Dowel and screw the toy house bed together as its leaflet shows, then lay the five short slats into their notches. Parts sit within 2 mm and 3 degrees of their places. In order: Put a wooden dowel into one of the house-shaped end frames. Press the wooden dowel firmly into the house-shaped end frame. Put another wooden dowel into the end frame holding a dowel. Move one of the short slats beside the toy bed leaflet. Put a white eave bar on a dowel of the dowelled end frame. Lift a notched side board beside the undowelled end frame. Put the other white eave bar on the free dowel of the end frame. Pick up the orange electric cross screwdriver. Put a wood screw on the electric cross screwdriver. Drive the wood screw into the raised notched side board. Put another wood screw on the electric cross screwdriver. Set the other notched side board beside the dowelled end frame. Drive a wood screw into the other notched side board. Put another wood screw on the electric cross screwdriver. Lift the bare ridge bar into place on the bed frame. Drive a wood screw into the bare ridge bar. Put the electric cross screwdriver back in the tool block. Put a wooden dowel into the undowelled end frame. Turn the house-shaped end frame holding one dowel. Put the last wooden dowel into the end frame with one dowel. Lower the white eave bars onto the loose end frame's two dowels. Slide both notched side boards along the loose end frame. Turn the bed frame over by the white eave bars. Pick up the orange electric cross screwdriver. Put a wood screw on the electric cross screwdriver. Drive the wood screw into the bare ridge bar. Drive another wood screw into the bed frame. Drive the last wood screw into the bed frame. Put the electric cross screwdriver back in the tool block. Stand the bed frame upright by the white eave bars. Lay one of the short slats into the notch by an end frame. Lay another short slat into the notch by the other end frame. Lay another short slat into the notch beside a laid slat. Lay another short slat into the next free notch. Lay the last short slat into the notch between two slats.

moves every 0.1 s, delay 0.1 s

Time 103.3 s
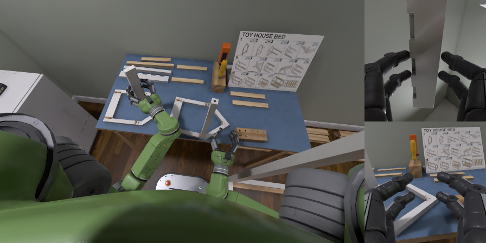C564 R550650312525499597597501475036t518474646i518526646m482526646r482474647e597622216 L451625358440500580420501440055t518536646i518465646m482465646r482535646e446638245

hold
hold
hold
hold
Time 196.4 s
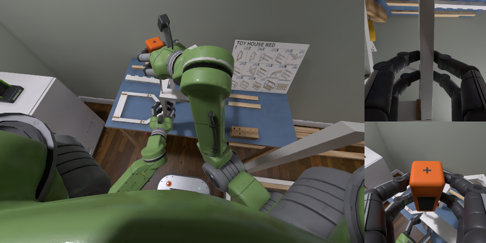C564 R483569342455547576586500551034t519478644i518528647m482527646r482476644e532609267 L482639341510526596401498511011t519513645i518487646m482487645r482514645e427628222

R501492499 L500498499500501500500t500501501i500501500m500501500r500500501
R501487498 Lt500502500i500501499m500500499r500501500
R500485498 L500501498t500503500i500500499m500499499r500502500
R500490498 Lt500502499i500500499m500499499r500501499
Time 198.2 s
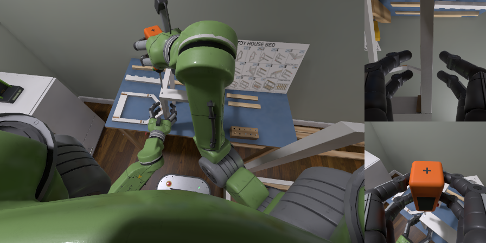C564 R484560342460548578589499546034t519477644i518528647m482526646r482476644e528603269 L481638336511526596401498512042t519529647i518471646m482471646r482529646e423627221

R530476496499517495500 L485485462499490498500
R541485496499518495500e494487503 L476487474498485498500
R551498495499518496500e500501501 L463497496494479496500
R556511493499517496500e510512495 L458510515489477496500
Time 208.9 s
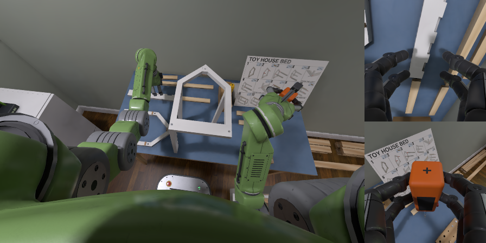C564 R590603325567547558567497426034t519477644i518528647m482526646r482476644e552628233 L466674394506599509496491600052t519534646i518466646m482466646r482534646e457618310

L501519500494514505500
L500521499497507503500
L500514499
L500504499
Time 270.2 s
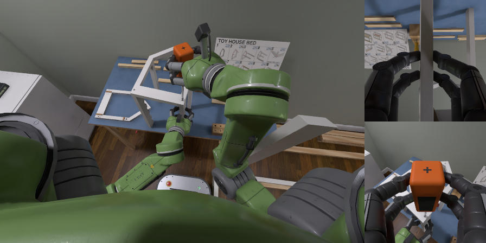C564 R502567332460544580589497546034t519478644i518528647m482527646r482476643e539613262 L502638332515552584402499518011t519514646i518488645m482487645r482513646e431630241

R500511504 L500500501500497499500t500461473i499548460m499551457r499450457
hold
hold
hold
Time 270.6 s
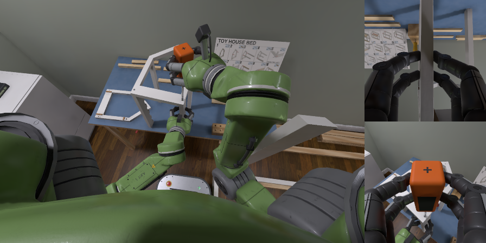C564 R502567332459544580589497546034t519478644i518528647m482527646r482476643e539613263 L502638333514552584401499517011t519514646i518488645m482487645r482513646e432630242

R500511504
R500511504
hold
R500511505 L501500501500498499500
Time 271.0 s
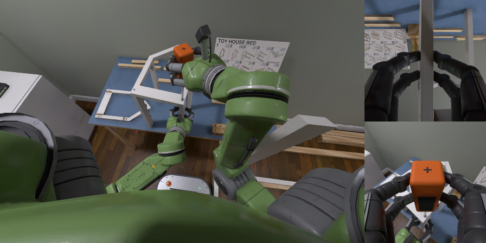C564 R502567332459544580588497547034t519478644i518528647m482527646r482476643e539613262 L502638333514552584401499517011t519514646i518488645m482487645r482513646e432630242

hold
R500511504
L500500501499498499500i499548461m499551457r499450456
R500511504
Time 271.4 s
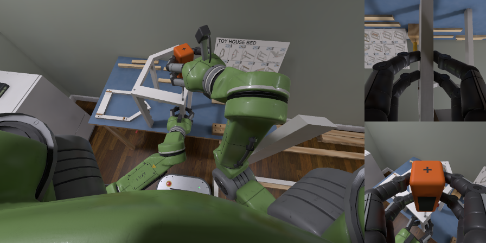C564 R502567332459544580588496547034t519478644i518528647m482527646r482476643e540613262 L502638333513552584401499516011t519514646i518488645m482487645r482513646e432631242

L500500501500497499500
R500511504
hold
R500511504
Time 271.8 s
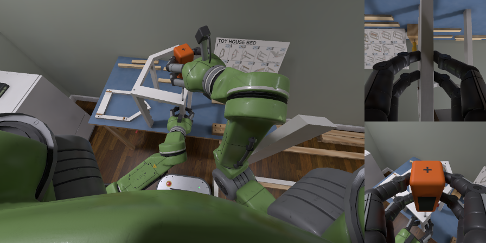C564 R502567332459544580588496547034t519478644i518528647m482527646r482476643e540613262 L502638333512552584401499515011t519514646i518488645m482487645r482513646e432631243

hold
R500511504 Lt500461472i499548462m499550458r499450456
hold
R500511504
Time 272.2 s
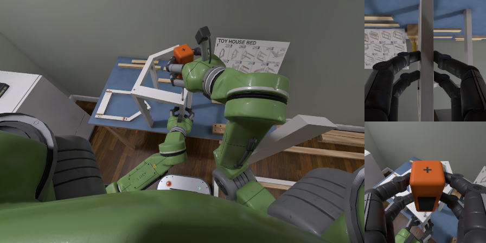C564 R502568332459544580588497547034t519478644i518528647m482527646r482476643e540614262 L502638333512552584401499515011t518514646i518488645m482487645r482513646e432631243

R500512504
L500500501500497499500
Lt501460472i499547462m499550458r499450456
R500510505
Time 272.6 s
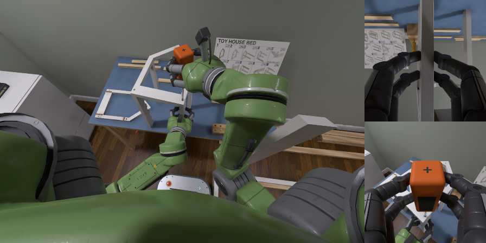C564 R502568332459544580588497547034t519478644i518528647m482527646r482476643e540614262 L502638333512552585401499514011t518515646i518488644m482487645r482513646e432631243

R500509504 Li499547463m499550458r499450456
R500508503
R500507503 L500500500
L500500500500497499500
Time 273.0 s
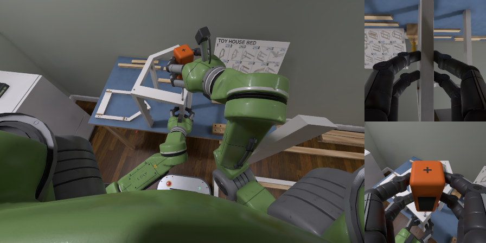C564 R502568332459544580588496547034t519478644i518528647m482527646r482476643e540613262 L502638332512552585401499514011t519515646i518488645m482487645r482513646e432631243

hold
hold
R500507502
hold
L499501501
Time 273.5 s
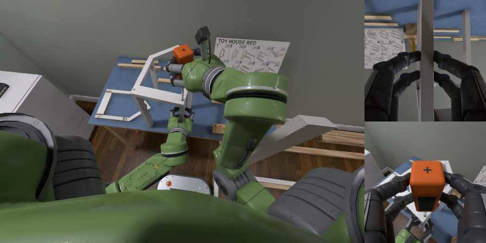C564 R502568332460544580588497546034t519478644i518528647m482527646r482476643e540613262 L502638332511552585401499513011t519515646i518488645m482487645r482513646e433631243

L500501502t500460471i499547463m499550458r499450455
hold
Li499547463m499550458r499450455
Li499547463m499550458r499450455
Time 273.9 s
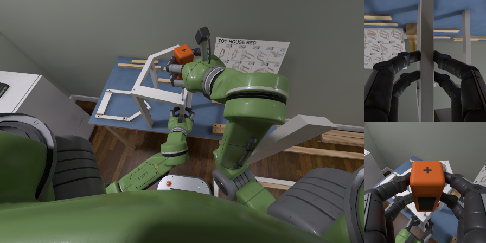C564 R502568332460544580589496546034t519478644i518528647m482527646r482476643e540613262 L502638333511552585401499513011t518515646i518488644m482487645r482513646e433631244

Li499547464m499550458r499450455
hold
R500509504 L499501502
R500511504 L499501502499499499500
R500512505 L500501502
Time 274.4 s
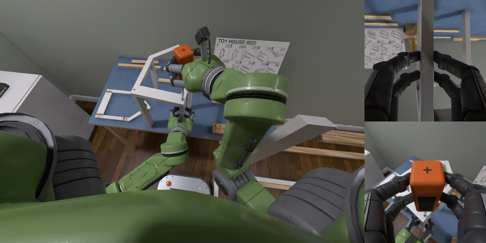C564 R502568332459544580588497547034t519478644i518528647m482527646r482476643e540614262 L502638333511552585401499513011t518515646i518488645m482487645r482513646e433631243

R500513506 L500501502500499499500i499547464m499550458r499450455
R500515507 L500501503500500499500i499547464m499550459r499450455
Li499547464m499550459r499450455
R499516507 Li499547464m499550459r499450455
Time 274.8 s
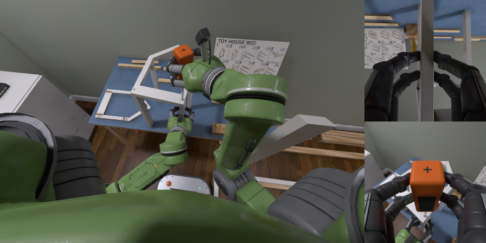C564 R502568332459543580588497547034t519478644i518528647m482527646r482476643e540614262 L502638333512552584401499514011t518515646i518488645m482487645r482513646e433631243

Li499547464m499550459r499450455
Li499547465m499550459r499450455
R500515507 Li499547465m499550459r499450455
Li499547465m499550459r499450455
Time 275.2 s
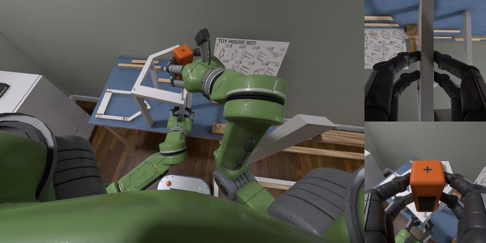C564 R502568332459543580588496547034t519478644i518528647m482527646r482476643e540615262 L502638333512552584401499515011t518515646i518488645m482487645r482513646e433631243

R500515507 Li499547465m499550459r499450455
Li499546465m499550459r499450455
R500515506 Li499546465m499550459r499450455
Lt501460470i499546465m499550459r499450455
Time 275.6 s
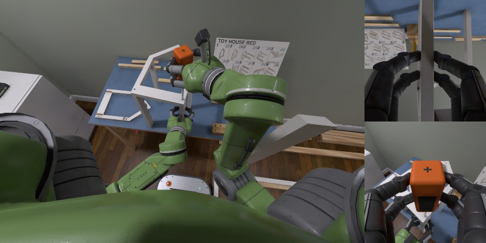C564 R502569332459543580588496547034t519478644i518528647m482527646r482476643e540615262 L502638333512552584401499515011t518515646i518488645m482487645r482513646e433631243

R500515507 Li499546465m499550459r499450455
Li499546465m499550459r499450455
L500501503500497498500i499546465m499550459r499450455
Li499546466m499550459r499450455
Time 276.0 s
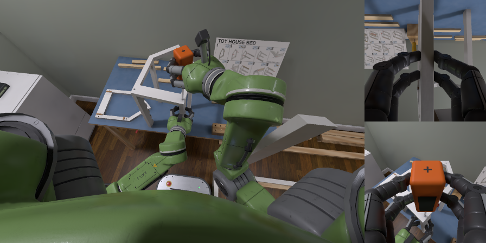C564 R502569332459543580588496547034t519478644i518528647m482527646r482476643e540615262 L502638333512552584401499515011t519515646i518488645m482487645r482513646e433631243

Li499546466m499550459r499450455
R500515506 Li499546466m499550459r499450455
Li499546466m499550459r499450455
Li499546466m499550459r499450455
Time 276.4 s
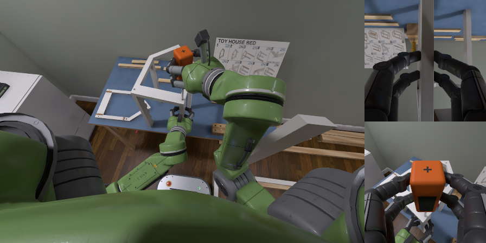C564 R502569332459543580588496547034t519478644i518528647m482527646r482477643e540615262 L502638333512552585401499514011t519515646i518488645m482487645r482513646e432631243

Li499546466m499550459r499450455
R500515507 Li499546466m499550459r499450455
Li499546466m499550459r499450454
Li499546466m499550459r499450454
Li499546466m499550459r499450454
Lt500459470i499546466m499550459r499450454
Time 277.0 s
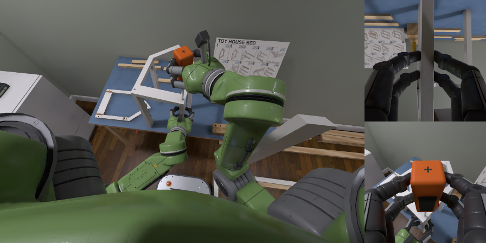C564 R502569332458543580588496548034t519478644i518528647m482527646r482477643e540615262 L502638333512552585401499514011t519515646i518488645m482487645r482513645e432631243

Li499546466m499550459r499450454
Li499546466m499550459r499450454
Li499546466m499550459r499450454
R500514507 L500501503499499499500i499546467m499550460r499450455
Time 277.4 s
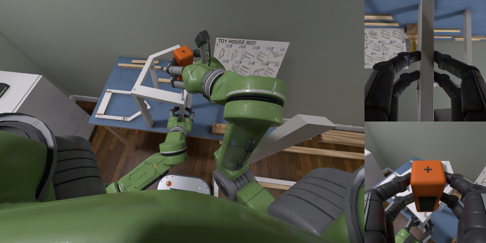C564 R502569332458543580588496548034t519478644i518528647m482527646r482477643e540615262 L502638333512552585401499514011t519515646i518488645m482486645r482513645e432631243

R500511506 L499501502499500499500i499546467m499550460r499450455
R500509506 L499501501500501499500i499546467m499550460r499450455
R500506505 L499501501500502499500i499546466m499550459r499450454
R500504504e496499503 L499501501500502498500i499546466m499550459r499450454
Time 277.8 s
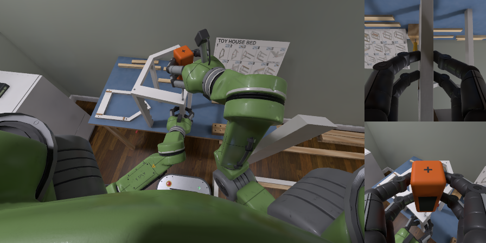C564 R502569332459544580588496547034t519478644i518528647m482527646r482477643e540615261 L502638333514552584402499517011t519514646i518488645m482487645r482513646e432630242

R500501503e495499503 L499501500500502499500i499547466m499550459r499450454
R500498502e496498503 L499501500500503500500t500477488i499527487m499530484r499469482
R500495501 Lt500501500i500501500m500501500r500499500
R500490500 Li500501500m500499500r500501500
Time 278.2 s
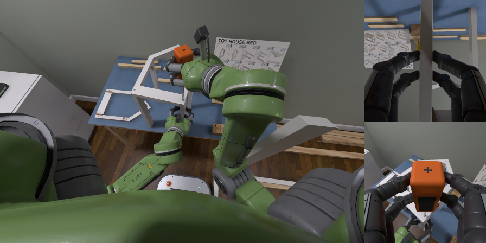C564 R502569333460546580589497546034t519478644i518528647m482527646r482476643e539613262 L502638332519552583403499522011t519514645i518486646m482486646r482513646e430630239

R500485499 Lt500502500i500500499r500501500
R500486499 Lt500502500i500500499m500499500r500501500
Lt500502500i500499499m500499500r500502500
Lt500509500i500491500m500491500r500510500
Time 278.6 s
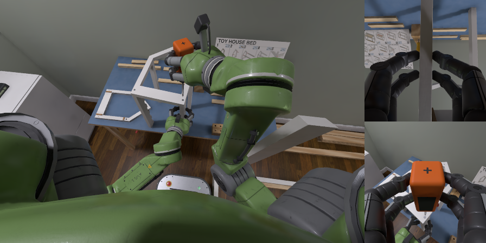C564 R502564333461546580589497545034t519478644i518528647m482527646r482476644e538609264 L502638332519552583402500522018t519517646i518484646m482483646r482516646e430630239

Lt500511501i500485501m500485500r500513500
Lm500487500r500511500
Li500493500m500494500
L501500498t500502500i500498500
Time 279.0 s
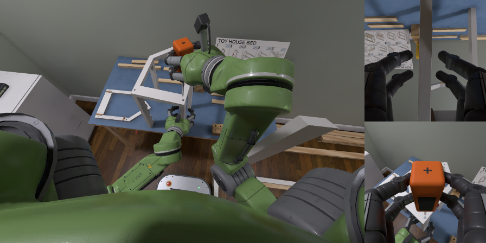C564 R502564333461546580589497545034t519478644i518528647m482527646r482476644e538609264 L502638332518552583402500522040t519528647i518471646m482471646r482528646e430630239

hold
L501500498
hold
hold
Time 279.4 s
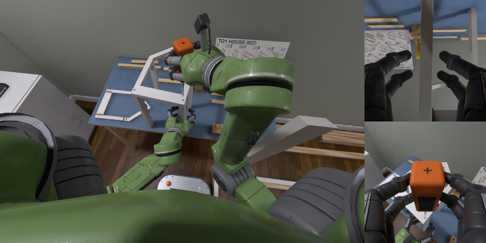C564 R502564333461545580589497545034t519478644i518528647m482527646r482476644e538609264 L502638332519552583402500522042t519529647i518470646m482471646r482529646e430630239

hold
R502484502500504500500 L497491486
R506469508500509500500 L494482470499499500500
R517468518500515500500 L489477458494494500500e485496520
R531477527501519500500r500550467e491481522 L483475453489489500500e496501516
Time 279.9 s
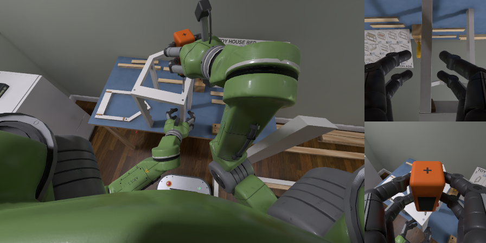C564 R504556336468546583593497537034t519478644i518528647m482527646r482476644e534600269 L500633323517554583402500520043t519529647i518470646m482471646r482529646e424628243

R544495528501520500500 L474471457485485499500
R552514524501519500500 L466468469483483499500
R554528516501518500500 L463462493486488498500
R552534509501516500500e518533494 L464458515492494497500e527489475
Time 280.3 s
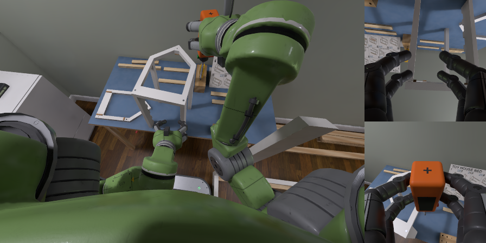C564 R521556346490546588599496513034t519478644i518528647m482527646r482476644e536601273 L489623308504568573400504502043t519529647i518470646m482471646r482529646e426626249

R546538503500514500500e518535489 L468460528497498498500e538492477
R542541501500513500500 L473463536502501499500e546493492
R541545499500512500500 L478464543505504500500e547495512
R540548497500512500500 L480465548507505501500
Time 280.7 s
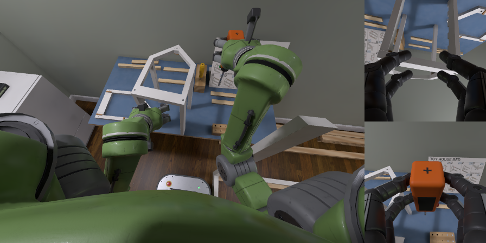C564 R541571350509545589600497492034t519478644i518528647m482527646r482476644e544615269 L475606319505573569400508498043t519529647i518470646m482471646r482529646e441621241

R538549495500513499500 L482465551508505502500
R535551492500513499500 L483466551509506503500
R531553488500512500500 L485468549509506503500
R528553485500512500500 L486470546509504503500
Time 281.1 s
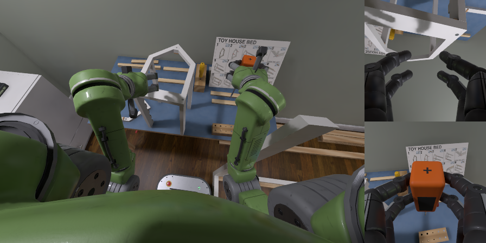C564 R560595347526545585596497472034t519478644i518528647m482527646r482476644e550630246 L467589344509565575400505508043t519529647i518470646m482471646r482529646e454615262

R524554482500513499500 L489474540508503503500
R519555480500514499500 L492478533506503503500
R513553480500514500500 L496486520
R507549482500513500500
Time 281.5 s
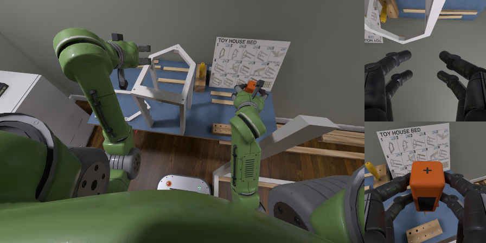C564 R570619340542545578589497454034t519478644i518528647m482527646r482476644e554633225 L463579360511559580401500514043t519529647i518470646m482471646r482529646e454610276

R503542487500509500500 L500499500502500500500
R500535493500505500500
R500521498e503499496 Le501504506
hold
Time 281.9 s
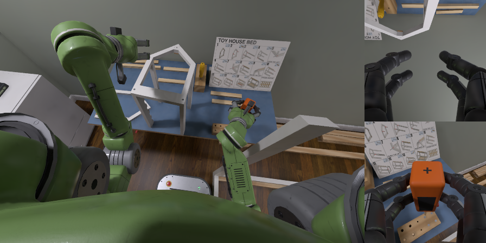C564 R572637336551545573583497444034t519478644i518528647m482527646r482476644e557633219 L462578361511558581401500514043t519529647i518470646m482471646r482529646e454611277

R499500499
hold
hold
hold
